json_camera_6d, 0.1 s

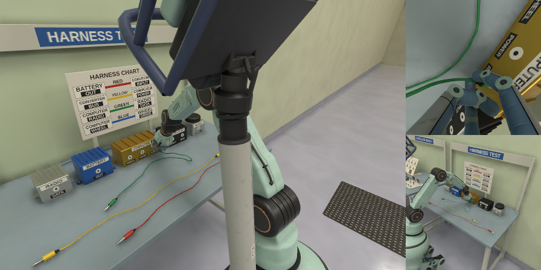R -228 79 1111, -36 62 69, -63 -71 31, 13, tips 0 28 103, 9 1 146, -6 -3 145. Base. Camera 638, 2 -89 -46
{"arm": {"position": [-0.228, 0.079, 1.111], "rotation": [-0.690, 0.320, -0.649, -0.626, -0.714, 0.314], "gripper": 0.013, "thumb": [0.000, 0.028, 0.103], "index": [0.009, 0.001, 0.146], "middle": [-0.006, -0.003, 0.145]}, "base": [0.000, 0.000, 0.000]}

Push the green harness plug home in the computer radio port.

{"arm": {"position": [-0.226, 0.079, 1.110], "rotation": [-0.690, 0.320, -0.649, -0.626, -0.713, 0.314], "gripper": 0.019, "thumb": [0.000, 0.028, 0.103], "index": [0.019, 0.005, 0.145], "middle": [-0.017, 0.001, 0.145]}, "base": [0.000, 0.000, 0.000]}
